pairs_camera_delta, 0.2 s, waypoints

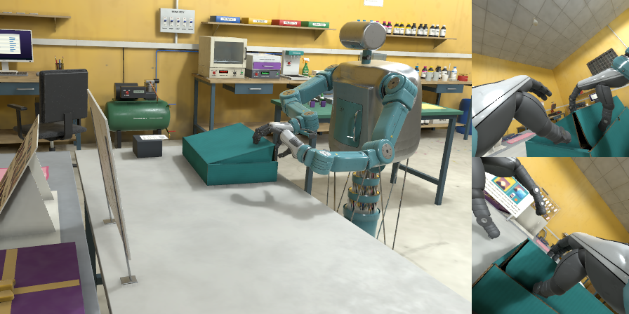R 108 -42 1834, -61 80 3, -73 -54 -41, 61, tips 15 7 124, 21 83 126, 4 83 125. L 142 -49 1726, -55 16 82, 49 86 16, 84, tips 16 3 125, 21 -96 126, 4 -96 126. Base. Camera 568, 5 -96 -27

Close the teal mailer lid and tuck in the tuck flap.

R: position x=+0 y=+0 z=+0 rotation rx=+0.4 ry=+0.3 rz=-1.0 grip=-15 thumb thumb_x=+0 thumb_y=+6 thumb_z=+0 index index_x=-1 index_y=-4 index_z=+0 middle middle_x=+0 middle_y=-2 middle_z=+0 | L: position x=-1 y=+0 z=+0 grip=+1 thumb thumb_x=+0 thumb_y=+1 thumb_z=+0 index index_x=+0 index_y=+0 index_z=+0 middle middle_x=+0 middle_y=+0 middle_z=+0 | base forward=+0 left=-1 turn_left=+0.1
